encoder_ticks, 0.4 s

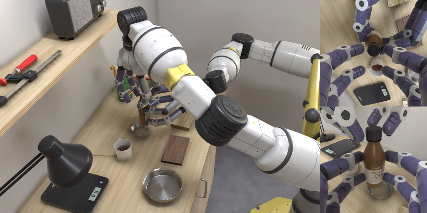R joints 95 9 -83 101 -153 56 -18, 803 274 136, 75 62 -24, 64 -77 0, 43, tips 29 -33 233, 29 35 233, -29 34 234, -29 -31 234. L joints 126 22 -102 54 -66 110 -164, 819 305 231, 2 2 -100, -96 29 -1, 43, tips 30 34 234, 29 -34 235, -29 -33 234, -29 34 235. Torso joints 406. Camera 298 1225 1017, 33 -71 -62, -92 -39 -4
3134,2156,1099,3201,306,2686,1845,43,29,-33,233,29,35,233,-29,34,234,-29,-31,234,3481,2299,893,2668,1295,3297,184,43,30,34,234,29,-34,235,-29,-33,234,-29,34,235,406

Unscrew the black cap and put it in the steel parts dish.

3134,2156,1099,3201,306,2686,1846,28,30,2,219,30,-16,209,-28,-17,209,-28,18,211,3481,2299,893,2667,1296,3297,184,43,30,34,234,29,-35,234,-29,-33,234,-29,34,235,406
